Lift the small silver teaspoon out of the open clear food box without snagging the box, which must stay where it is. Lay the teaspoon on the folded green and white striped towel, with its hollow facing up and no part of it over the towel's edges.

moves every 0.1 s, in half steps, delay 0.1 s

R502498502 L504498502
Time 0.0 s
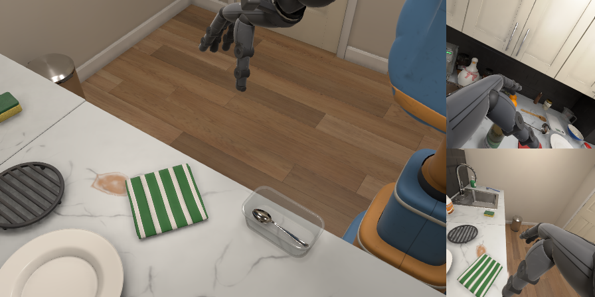C549 R499611395468593484455500589096t517487622i529606624m506607625r482607621e499515427 L571594305409541510516511598096t517513622i529394624m506393625r482393621e680626332

Rm500498500
Rm500481499r501490501
R504496500m500456486r504458495
Ri500499500m500445464r505437468
Rm500458457r504448448
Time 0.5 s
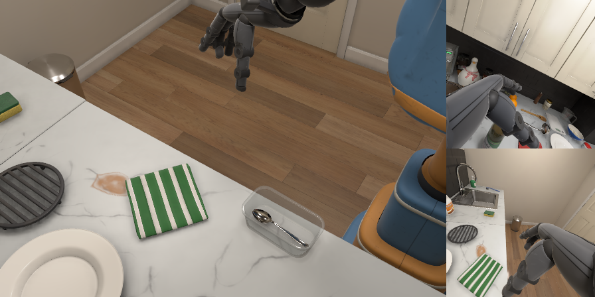C549 R499611395468594484455500589086t517487622i529606624m506574618r485579620e499515427 L571594305409541511516511598096t517513622i529394624m506393625r482393621e680626333

Rm500481469r501476454
Rr500496476
Rm500498493r500500492
Rm500500495
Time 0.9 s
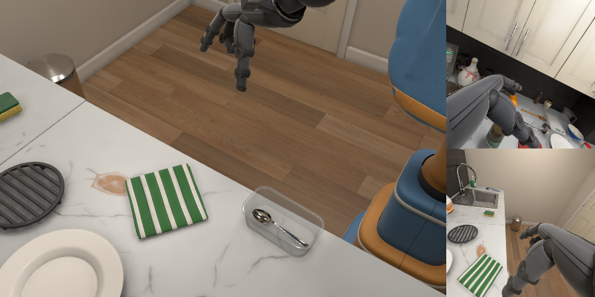C549 R499611395468594484455500589071t517487622i529605624m506544579r487540569e499515426 L571594305409541511516511598096t517513622i529394624m506393625r482393621e680626333

Re503492492
Re511480483
Re517474477 L502498500
R504498502498502500500t500503501i499492501e518474475
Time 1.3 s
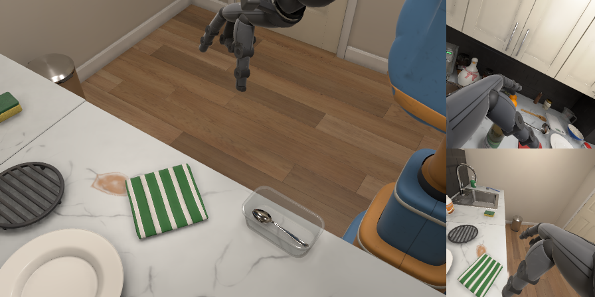C549 R499611395468593484455500589071t517487622i529605624m506544575r487540567e501513425 L571594305409541510516511598096t517513622i529394624m506393625r482393621e680626333

R504500504494510498500t500508502i499486502e515478483
R502504504490518497500t500512502i499484501
R502510506482528497500t500511501i499487500
R505514508476536496500t500511500i499489500
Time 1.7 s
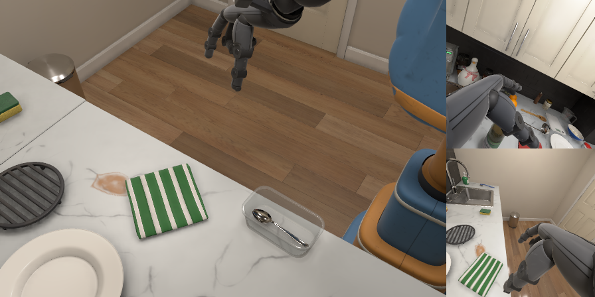C549 R499612395468593481465506593054t517497624i527589625m506544575r487540567e503509422 L571594305409541511516511598096t517513622i529394624m506393625r482393621e680626332

R505516508472546494500t500509500i499488500
R506520506467554492500t500510500i499488500
R506524506463558490500t500510500i499488500
R508524507463562490500t500509500i499488500
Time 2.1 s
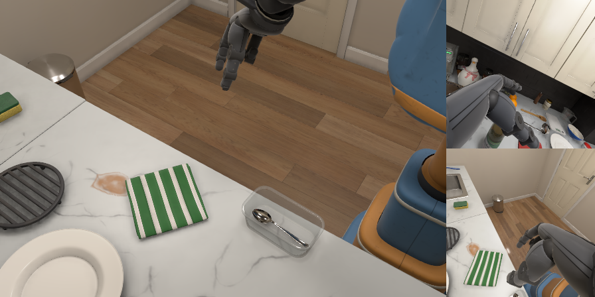C549 R500616396464589473502530595034t517508624i526575625m506544575r487540567e500514432 L571594305409541511516511598096t517513622i529394624m506393625r482393621e680626332

R508524505463564490500t500508500i499489500
R508524503463566490500t500508500i500494500
R510526501463566490500t500510500i500497500
R512526497465564490500t500511500i500499500
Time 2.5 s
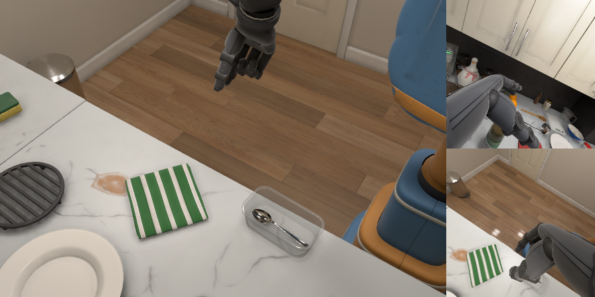C549 R500622397455584468548552570019t517519624i525564625m506544575r487540567e497524449 L571594305409541511516511598096t517513622i529394624m506393625r482393621e680626332

R512524495467564490500t500504499i500495499e507572574
R512522495469562490500t501515496i499483494m500500498r500500498
R510520495475552492500t500504500i500501500m500499500r500501500
R510516493482544493500t500509498i499495498m500500499r500500499
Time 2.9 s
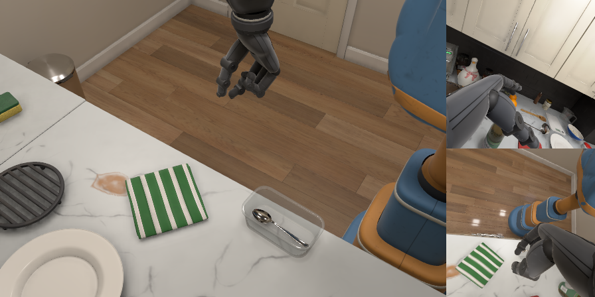C549 R502628396447580472576559526001t517531622i524553622m506544574r487540566e499540465 L571594305409541511516511598096t517513622i529394624m506393625r482393621e680625333

R509514491482540495500t499495502i501510503m500500501r500500501e521580543
R511518489480548493500t499498501e538622554
R513522485477560491500e541620539
R515524481477564489500e535592522
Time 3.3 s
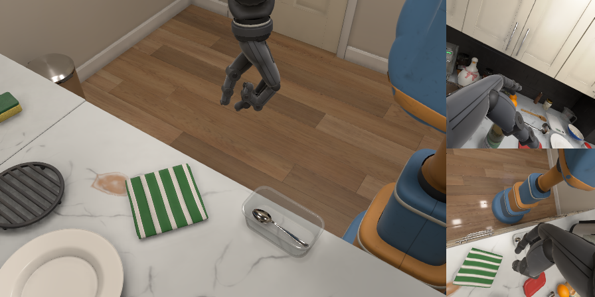C549 R503633394443580480582555487006t517530624i525562625m506544575r487540567e504559475 L571594305409541511516511598096t517513622i529394624m506393625r482393621e680626332

R515524479479564489500e535580512
R514524475479566489500
R516524475479566489500
R516524475481566489500
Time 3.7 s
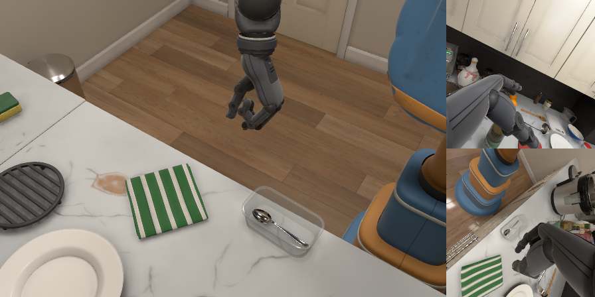C549 R506639389444583496568543440006t516530624i525563625m506544575r487540567e512579478 L571594305409541511516511598096t517513622i529394624m506393625r482393621e680626332

R516522475481566489500
R518522475481564489500e561588484
R518522475481564489500e569588480
R518520475481566489500
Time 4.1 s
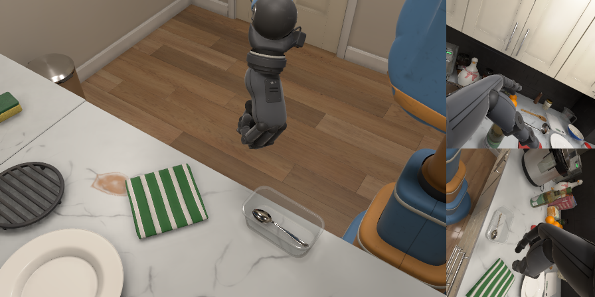C549 R509645384454588510532527409006t516530624i525563625m506544575r487540567e524598476 L571594305409541511516511598096t517513622i529394624m506393625r482393621e680626332

R518518475481566491500
R520518475481566491500
R521520477481566491500
R519518479481566491500
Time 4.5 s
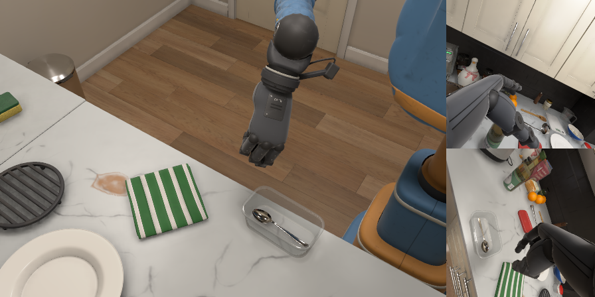C549 R513650378469593517484513402006t516530624i525563625m506544575r487540567e541615469 L571594305409541511516511598096t517513622i529394624m506393625r482393621e680626332

R519516481480566493500
R517518481482566493500
R517520483482566493500e585530446
R517518485482566493500e554518460
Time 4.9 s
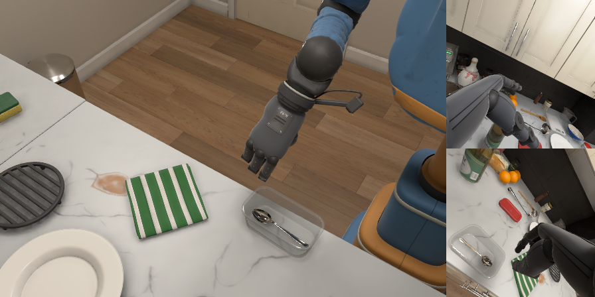C549 R518655374485598515438502422006t516530624i525563625m506544575r487540567e561626458 L571594305409541510516511598096t517513622i529394624m506393625r482393621e680626332

R517518487482566493500e522508473
R513516489482562495500e501504478
R510514493484556495500e489504483
R508512495486550497500e481504485
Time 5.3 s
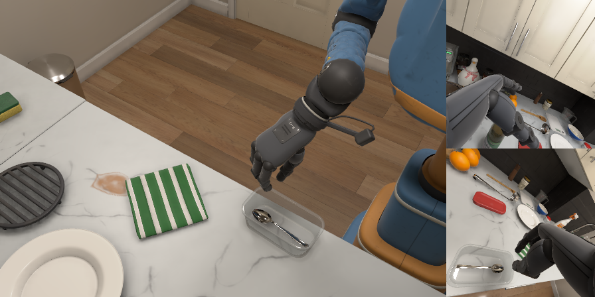C549 R521659370495600507408498460006t516530624i525563625m506544575r487540567e568628452 L571594305409541511516511598096t517513622i529394624m506393625r482393621e680626332

R506510498490542497500e479502487
R506506500492532497500e481500489
R504504500494524498500
R502504500496516498500
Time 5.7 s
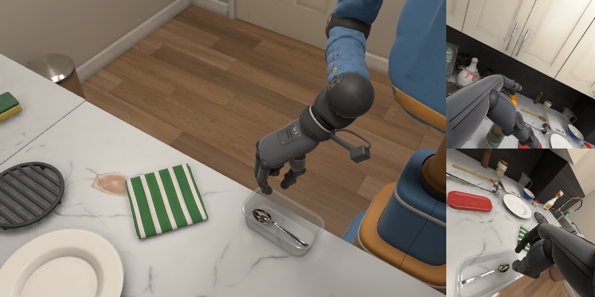C549 R522661369498600500401498487006t516530624i525563625m506544575r487540567e564629449 L571594305409541511516511598096t517513622i529394624m506393625r482393621e680626332

R502500500496510498500
R502498502498504500500
hold
hold
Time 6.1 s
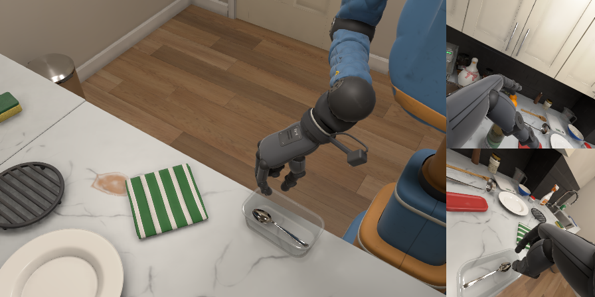C549 R522662369499600498400499496006t516530624i525563625m506544575r487540567e566629447 L571594305409541511516511598096t517513622i529394624m506393625r482393621e680626332

hold
hold
R502496502
hold
R502496502
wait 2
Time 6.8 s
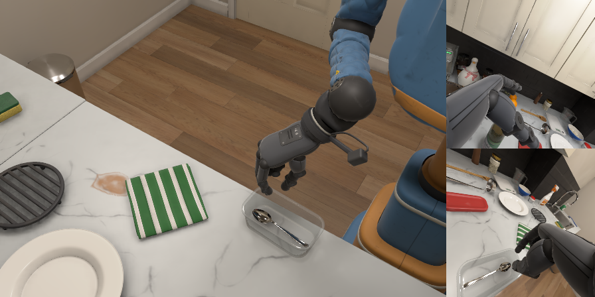C549 R522662369499600498400499495006t516530624i525563625m506544575r487540567e566629447 L571594305409541511516511598096t517513622i529394624m506393625r482393621e680626332

R508512499e496500502
R514528495e490498505
R512540497e492498507
R506548500e500498504
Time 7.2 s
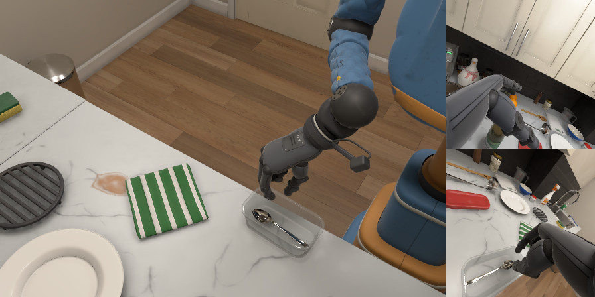C549 R524665369499600498400499495006t516530624i525563625m506544575r487540567e565629448 L571594305409541511516511598096t517513622i529394624m506393625r482393621e680626332

R504552502e502500504
R502552502e490498505
R500548502e488498503
R500544502
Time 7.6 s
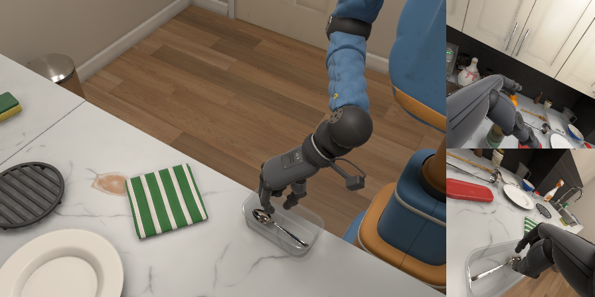C549 R524678368499600498400499495006t516530624i525563625m506544575r487540567e565629449 L571594305409541511516511598096t517513622i529394624m506393625r482393621e680626332

R500540502
R502536502
R502530500
R502526500
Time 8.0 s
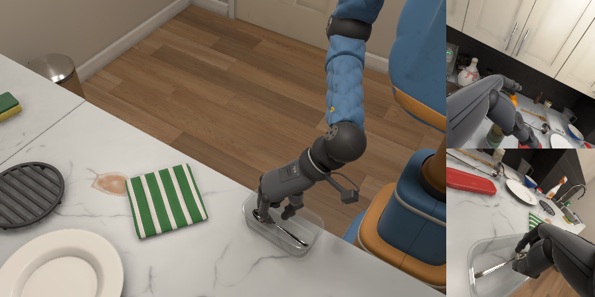C549 R524688369499600498400499495006t516530624i525563625m506544575r487540567e565629448 L571594305409541511516511598096t517513622i529394624m506393625r482393621e680626332

R500522502
R502518502
R502514502
R502510502
